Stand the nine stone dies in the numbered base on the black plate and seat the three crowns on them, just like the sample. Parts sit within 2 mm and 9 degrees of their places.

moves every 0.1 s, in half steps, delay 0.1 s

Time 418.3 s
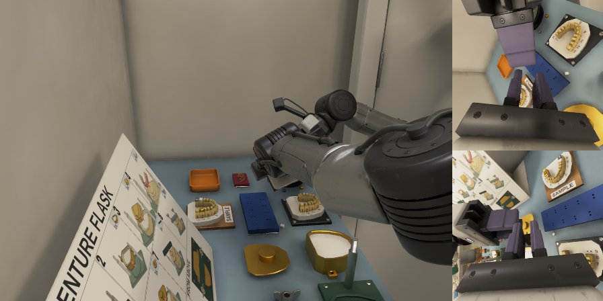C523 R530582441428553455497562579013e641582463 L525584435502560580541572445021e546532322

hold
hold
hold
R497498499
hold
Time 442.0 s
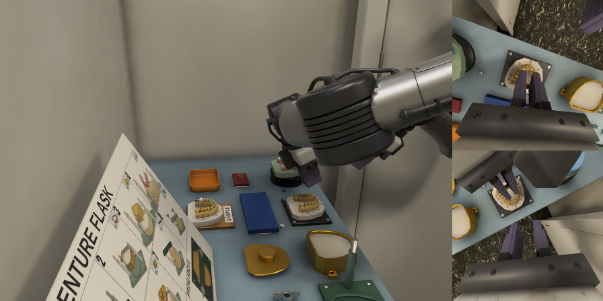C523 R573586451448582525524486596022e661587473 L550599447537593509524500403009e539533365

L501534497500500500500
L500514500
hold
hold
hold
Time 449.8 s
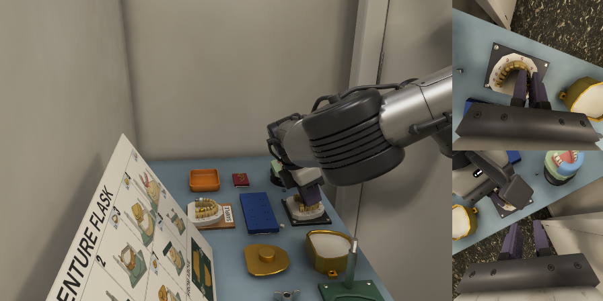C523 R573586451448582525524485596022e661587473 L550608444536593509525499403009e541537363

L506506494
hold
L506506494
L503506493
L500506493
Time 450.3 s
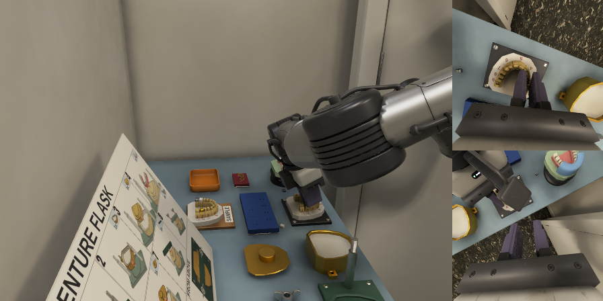C523 R573586451448582525524485596022e661587473 L551608444536593509525500403009e541537363

L500508493
L500508496
L501506494
L504504495500502500500
L505504497
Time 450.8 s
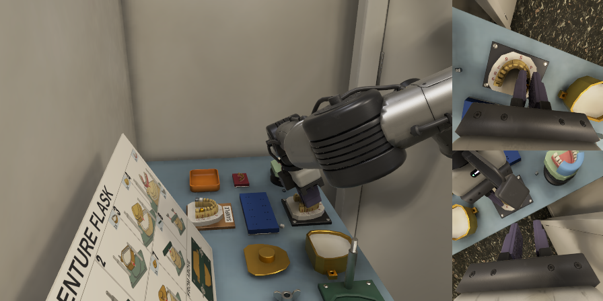C523 R573586451448582525524485596022e661587473 L550608444536593509525500403009e541538363

hold
hold
L502506499
L501506502
hold
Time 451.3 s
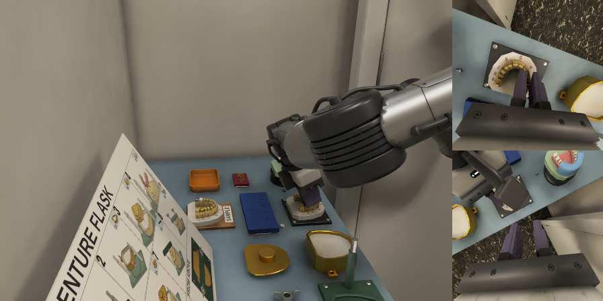C523 R573586451448582525524485596022e661587473 L550608444536593510524500403009e541538363

L499506503
L500504504
L501504506
L503502508
hold
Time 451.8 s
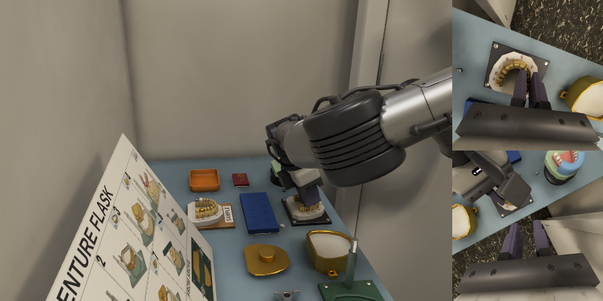C523 R573586451448582525524486596022e661587473 L550608444536593509525500403009e541538364

L504502507
L509502506
L509500506
L508500505
L508500505
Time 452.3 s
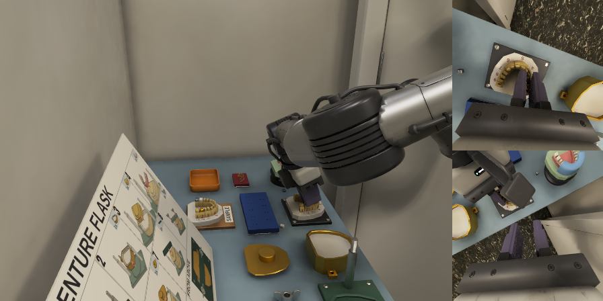C523 R573586451448582525524486596022e661587473 L550608445536593509525499403009e541538364

L509500504
hold
L510502501
hold
L509502499
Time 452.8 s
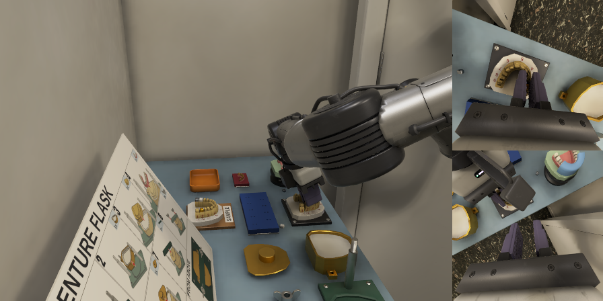C523 R573586451448582525524486596022e661587473 L551608444536593509525500403009e541538364

L510504496
L511504495
L508504495
L507506493
hold
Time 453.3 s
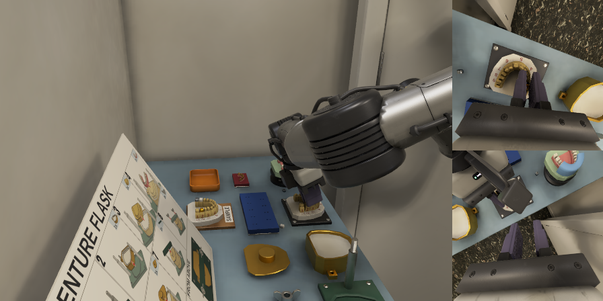C523 R573586451448582525524485596022e661587473 L551608444536593509525500403009e541538363

L505506492
L504508491
L502508492
L500508493
L500508496
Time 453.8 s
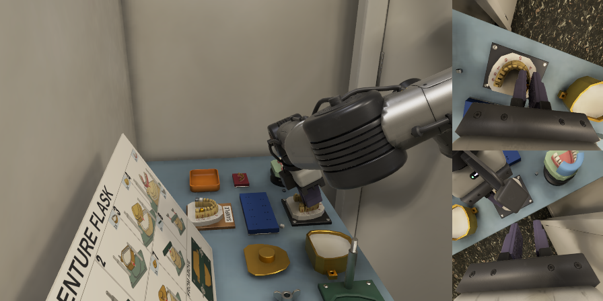C523 R573586451448582525524485596022e661587473 L551608444536593510524501403009e541538362

L501508497
L501506497
hold
hold
L502504496500502500500
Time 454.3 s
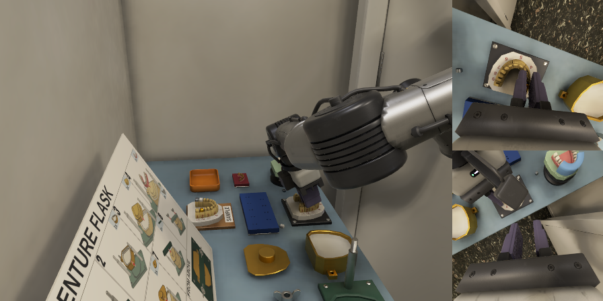C523 R573586451448582525524485596022e661587473 L550608444536593510524500403009e541538363

L503504498
hold
L502504499
L501504502
L499504503
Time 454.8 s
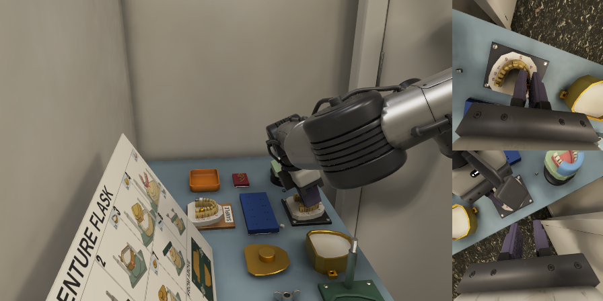C523 R573586451448582525524485596022e661587473 L550608444536593509524501403009e541538363

L500504504
L501504506
L503502508
hold
L504502507
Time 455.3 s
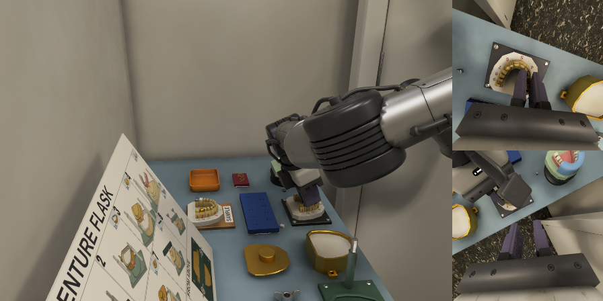C523 R573586451448582525524486596022e661587473 L550608444536593509524500403009e541538364

L508500505
L508500502
L504502500
hold
L503504501502502499500
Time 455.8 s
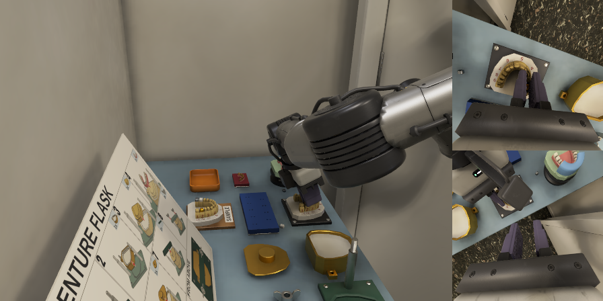C523 R573586451448582525524485596022e661587473 L550608444536593509524500403009e541538363

L502504499502504499500
L503504498
L503504498499498498500
L503504501497494499500
hold
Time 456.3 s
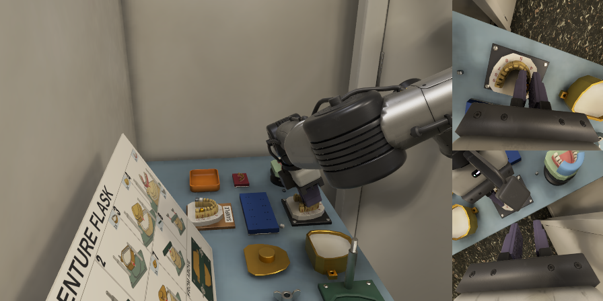C523 R573586451448582525524485596022e661587473 L550608444537593509524500403009e541538363

hold
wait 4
L502504499502504499500
L502504499503506501500
L503502501
L504502502500500500500
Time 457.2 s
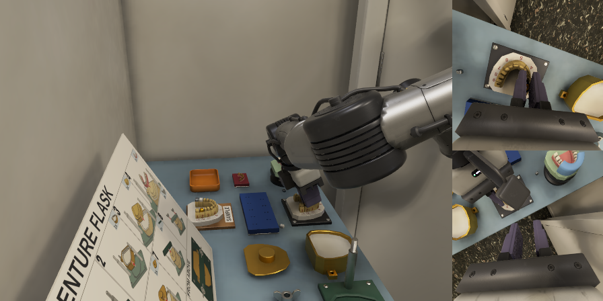C523 R573586451448582525524485596022e661587473 L550608444536593509523501403009e541538363

L504504502499496498500
L504504502499494498500
L504502502499500498500
L506502501502506499500
L506502501503506501500
